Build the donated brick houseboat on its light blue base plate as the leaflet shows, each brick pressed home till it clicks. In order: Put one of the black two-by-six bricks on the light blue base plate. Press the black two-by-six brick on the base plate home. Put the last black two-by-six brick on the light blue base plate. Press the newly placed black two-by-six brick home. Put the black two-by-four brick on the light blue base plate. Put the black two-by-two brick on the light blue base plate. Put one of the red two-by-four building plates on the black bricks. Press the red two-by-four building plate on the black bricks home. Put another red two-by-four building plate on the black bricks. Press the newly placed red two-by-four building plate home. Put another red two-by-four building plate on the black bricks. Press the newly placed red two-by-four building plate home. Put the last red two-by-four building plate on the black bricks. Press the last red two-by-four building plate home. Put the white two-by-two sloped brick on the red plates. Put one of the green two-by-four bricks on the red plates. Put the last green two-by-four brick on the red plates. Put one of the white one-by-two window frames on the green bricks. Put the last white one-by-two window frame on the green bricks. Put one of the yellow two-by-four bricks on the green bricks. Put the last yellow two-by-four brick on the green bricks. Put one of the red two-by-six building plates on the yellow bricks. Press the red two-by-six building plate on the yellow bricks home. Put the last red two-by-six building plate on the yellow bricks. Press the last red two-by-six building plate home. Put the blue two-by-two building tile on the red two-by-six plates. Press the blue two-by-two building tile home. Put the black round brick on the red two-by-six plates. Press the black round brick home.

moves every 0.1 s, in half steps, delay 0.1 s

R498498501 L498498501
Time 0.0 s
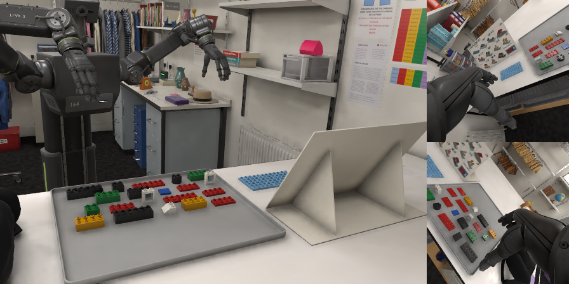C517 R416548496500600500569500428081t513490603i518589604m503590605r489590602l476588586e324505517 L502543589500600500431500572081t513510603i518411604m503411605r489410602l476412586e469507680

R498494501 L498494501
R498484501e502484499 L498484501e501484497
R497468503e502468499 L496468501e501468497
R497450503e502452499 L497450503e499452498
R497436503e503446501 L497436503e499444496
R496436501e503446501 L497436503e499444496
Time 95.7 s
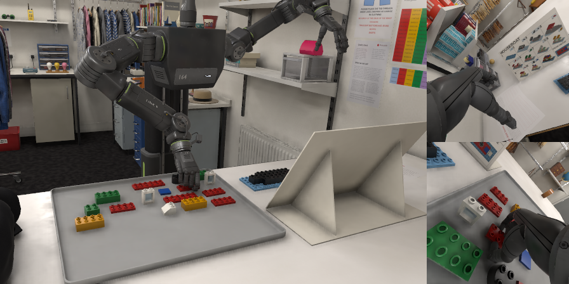C517 R488619507500600500545500411016t514519590i514559591m505536557r492534552l483533547e416532517 L601514579500600500441500581081t513510603i518411604m503411605r489410602l476412586e581477673

Rt502517494m500500498r500500498l500500498
Rm500500498r500500498
R496494501
R496484501m500501498r500501498l500501498
R498464501e493476498
R501446502
R512428508
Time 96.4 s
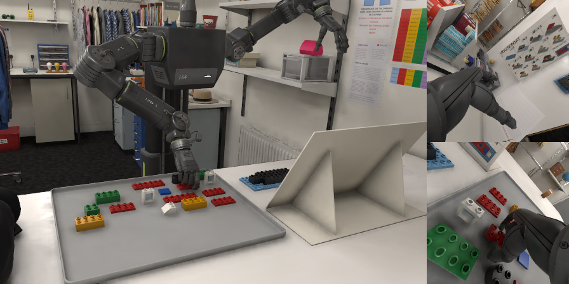C517 R488617507500600500545500411016t514519591i514559591m505537553r492534548l482534543e415531518 L601514579500600500441500581081t513510603i518411604m503411605r489410602l476412586e581477673

R530420516
R562430528t502517493r500501499l500501500
R591450538e591484480
R612474547500500500500e621494480
R622490550e634506487
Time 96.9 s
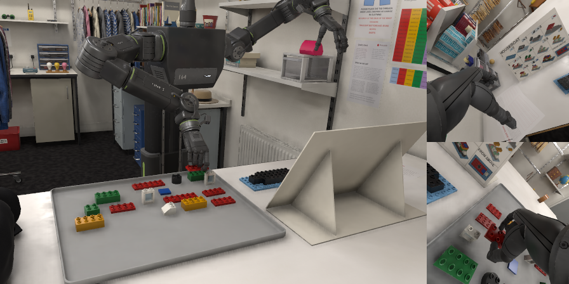C517 R497603510500600500545500411016t514519591i514559591m505538553r492535547l482535543e420525516 L601513579500600500441500581081t513510603i518411604m503411605r489410602l476412586e581477673

R623496554e639514499
R621498554e636512508
R619498555e638500518
R621498552499502498500e639490528
R621498552e642480540
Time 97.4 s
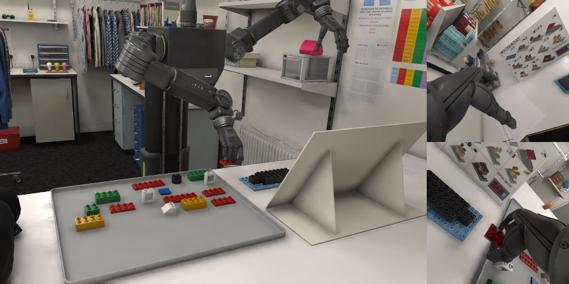C517 R523602521499600500545500410016t514519591i514559591m505538553r492535547l482535543e448526515 L601514579500600500441500581081t513510603i518411604m503411605r489410602l476412586e581477673

R620498551e632488548
R615502548e612504552
R604508544e595522554
R583518537e577530550
R560528528
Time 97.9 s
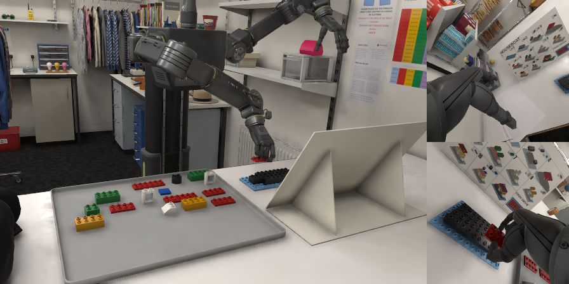C517 R548602532499600500544500410016t514519591i514559591m505538553r492535547l482535543e475525525 L602514579500600500441500581081t513510603i518411604m503411605r489410602l476412586e581478673

R535532519
R515530507
R503522501
hold
hold
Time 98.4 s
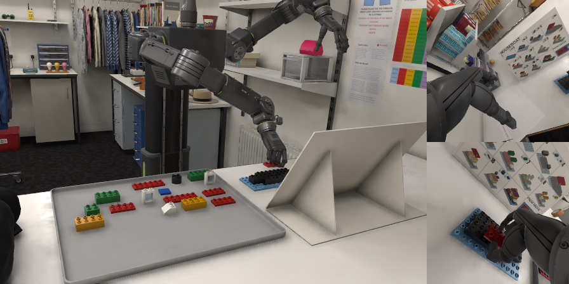C517 R557609536500600500544500410016t515519591i514559591m505538553r492535547l482535543e483531531 L601514579500600500441500581081t513510603i518411604m503411605r489410602l476412586e581477673

hold
hold
hold
hold
R496498500
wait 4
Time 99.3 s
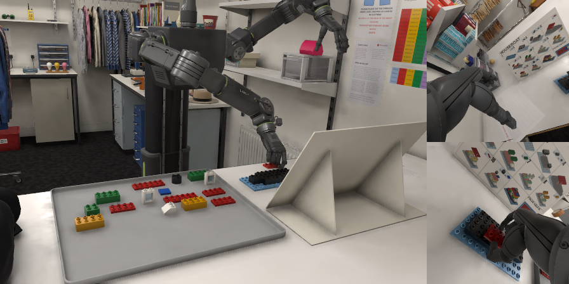C517 R557609536500600500544500410016t515519591i514559591m505538553r492535547l482535543e483531531 L601514579500600500441500581081t513510603i518411604m503411605r489410602l476412586e581477673

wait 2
R497508499500498500500
R497516499500496500500
R497520499
R497518499
hold
Rt500513495i502488495r500501500
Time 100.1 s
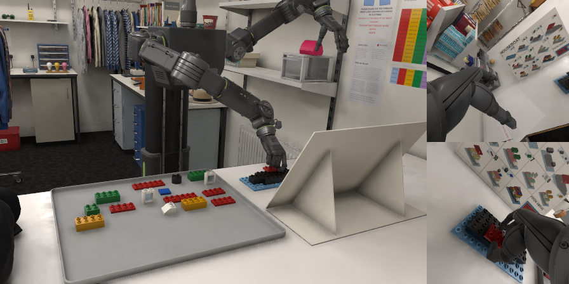C517 R557612535500600500545500411016t515519591i514559591m505538553r492535547l482535543e483533532 L601514579500600500441500581081t513510603i518411604m503411605r489410602l476412586e581477673

Rt500505499i501496499
Rt500499500i500501500r500499500
Rt500498500r500499500
Rt500497500i500502500
Rt500497500i500502500
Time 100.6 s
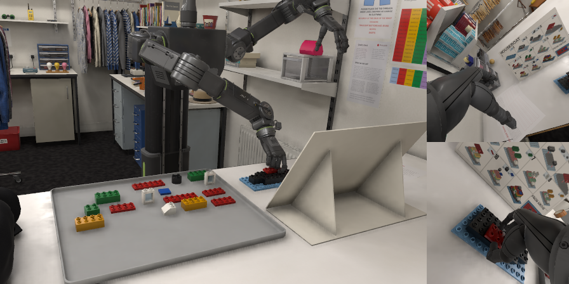C517 R557613535500600500545500411018t514518591i514560591m505538553r492535547l482535543e483533532 L601514579500600500441500581081t513510603i518411604m503411605r489410602l476412586e581477673

Rt499496500i499504500
Ri499504500
Rt500499500i499504500
Ri499503500
hold
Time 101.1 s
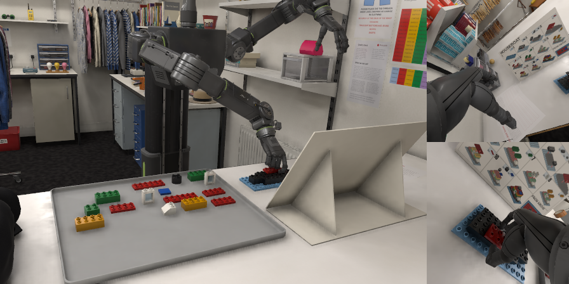C517 R557613535500600500545500411025t514513591i513564591m505538553r492535547l482535543e483533532 L601514579500600500441500581081t513510603i518411604m503411605r489410602l476412586e581477673

hold
R498488501
R496478501
R495474498m500500502r500500501l500500501
R490478497t499503500i500498501m500499510r500499508l501498507
R490486495t500505500i501492501
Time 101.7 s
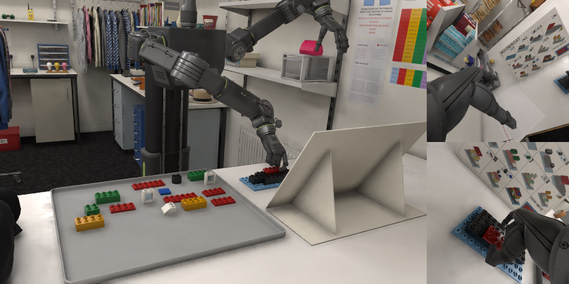C517 R557610535500600500545500411025t514514591i513566591m505537553r492535547l482535543e482532531 L601514579500600500441500581081t513510603i518411604m503411605r489410602l476412586e581477673

R488492496500492500500e493488492
R490498497500456500500e470492477
R493498498501416502500i500496500e445494463
R496500500501384502500e432500457
R496498500502374499500t500503500
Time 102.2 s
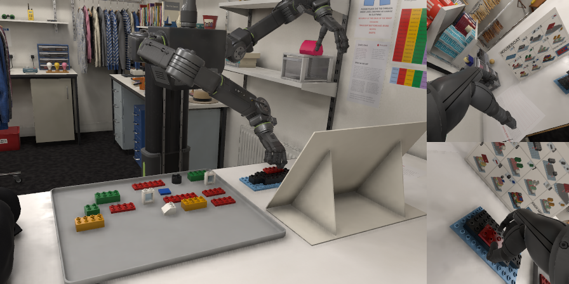C517 R556609535499600500562500422015t514519591i514557592m505536563r492534555l482533550e478530528 L602514579500600500441500581081t513510603i518411604m503411605r489410602l476412586e581478673

R496498500501384497500t500504500
R496496500503402497500t500502499i501497498m500500499
R496498501502416499500t500501500i500500499m500500499e507454502
R499496498501424497500t500501500m500501500e510478503
R501494497501428497500m500500501e490526497
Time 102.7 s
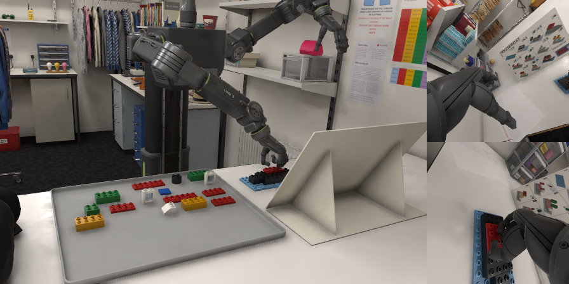C517 R555609535498600500600502490011t514522590i515554591m505536562r492534555l483533550e470525523 L601514579500600500441500581081t513510603i518411604m503411605r489410602l476412586e581478673

R502496499500432496500e470576494
R498496501501432497500
R494498500501446497500
hold
hold
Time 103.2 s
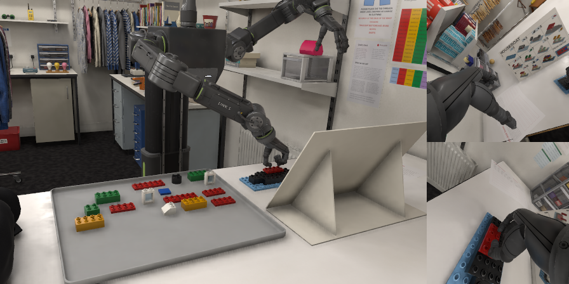C517 R556608534499600500592501538010t514523591i514556591m505536563r492534555l483533550e467535523 L601514579500600500441500581081t513510603i518411604m503411605r489410602l476412586e581477673

hold
hold
hold
hold
R494504500500498500500
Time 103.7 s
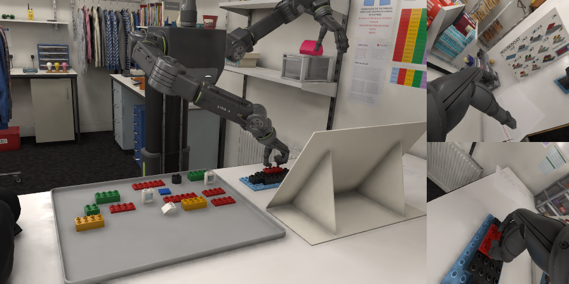C517 R556608534500600500590500543010t514523591i514556591m505536563r492534555l483533550e467536523 L601514579500600500441500581081t513510603i518411604m503411605r489410602l476412586e581477673

R494510500
R494514502
R496512501500498500500
R496516501
R496520501500500500500
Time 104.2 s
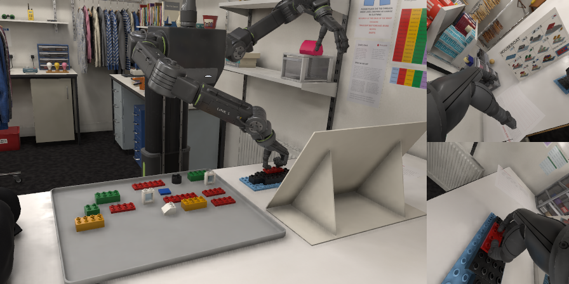C517 R555611534500600500590500544010t514523591i514556591m505536563r492534555l483533550e467538523 L601514579500600500441500581081t513510603i518411604m503411605r489410602l476412586e581477673

R494524502i500500501
R494530502
R496532501
R496534501t500499502
R496536501
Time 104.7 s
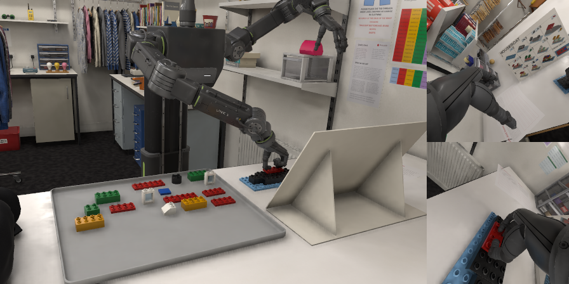C517 R555611534500600500590500544009t514524589i515555590m505536563r492534555l483533550e467539524 L600513579500600500441500581081t513510603i518411604m503411605r489410602l476412586e581477673

R496538501t500498503i500501503
hold
hold
Rt500497504
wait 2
R496514501t500497505i500502504
R494494502i499502504
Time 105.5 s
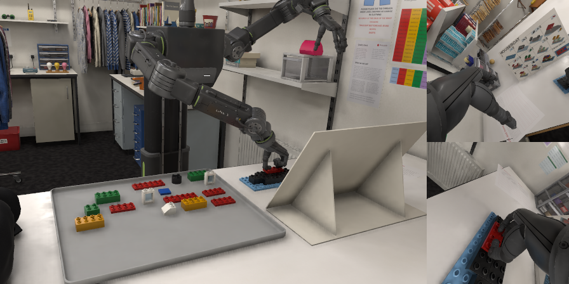C517 R555611534500600499590500544009t514524589i515555591m505536563r492534555l483533550e468540524 L600513580500600500441500581081t513510603i518411604m503411605r489410602l476412586e581477673

R496486501
R496484500502500499500
Rt499497501
Rt500500498i500500499
R494494502t500501497i500499498
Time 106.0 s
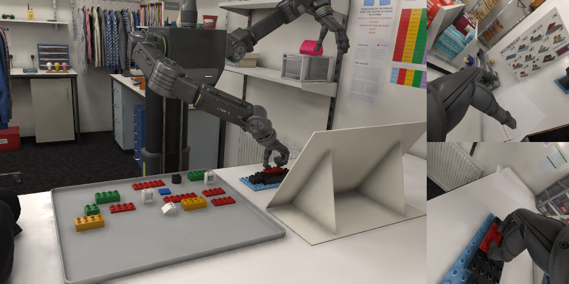C517 R555609534500600501590500544013t514521594i514557594m505536563r492534555l483533550e466538523 L602514579500600500441500581081t513510603i518411604m503411605r489410602l476412586e581477673

Rt500502498i500499498
Rt500501499
R498502501i500500499
R496508501
R494516502
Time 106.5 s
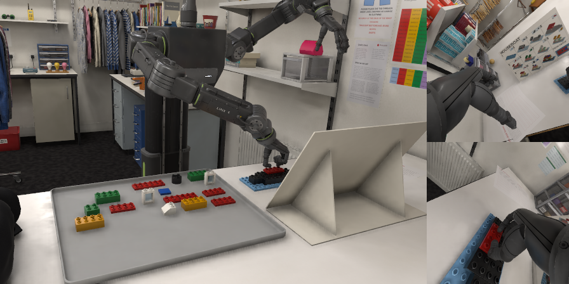C517 R555609534500600501590500544011t514523591i514556592m505536563r492534555l483533550e466538523 L602514579500600500441500581081t513510603i518411604m503411605r489410602l476412586e581477673

R494522502
R496526501
R498526501
R498528501
R498530501t499500501
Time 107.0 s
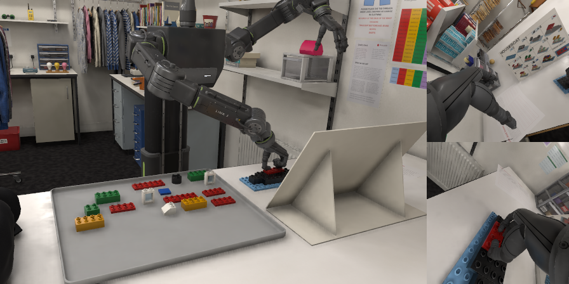C517 R555611534500600500590500544011t515523589i514556591m505536563r492534555l483533550e467540524 L601513579500600500441500581081t513510603i518411604m503411605r489410602l476412586e581477673

R499530503i500499500
R499530503t500502502i501496499m500500498r500500499l500500499
R499530503t500502502i501495499m500500497r500500498l500500498
R497530503
Rm500500497r500500498l500500498
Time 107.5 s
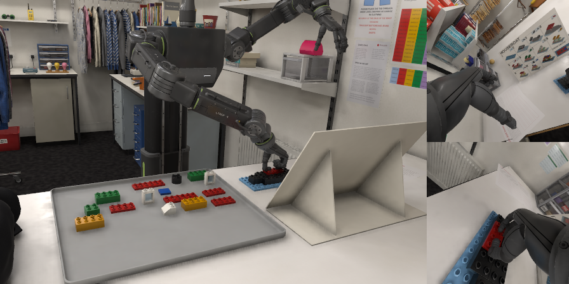C517 R555612534500600500590500544009t515524587i515555590m505536560r492534554l482533549e467541524 L601513579500600500441500581081t513510603i518411604m503411605r489410602l476412586e581477673

R497532503t500502502r500500498
hold
Rt500503501i501495499m500500498r500500498l500500498
Rt500504501i501494499m500500497r500500498
Rr500500498l501501498
Rm500500498r499501498l501501498
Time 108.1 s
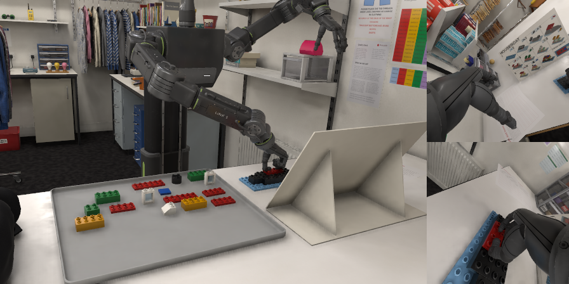C517 R555613534500600500590500544008t515525587i515555590m505537557r492534551l482533546e467541524 L600513579500600500441500581081t513510603i518411604m503411605r489410602l476412586e581477673

Rm500500498
R499528503m500501498r500501498l500500499
R496514501l499501499
R496500501t500502501i500496500r500501499l500501499
R496488501t500501500i500499500r500500501l501500500e495484493
R496478500500502500500t500500499i500500499m500499501l501500501
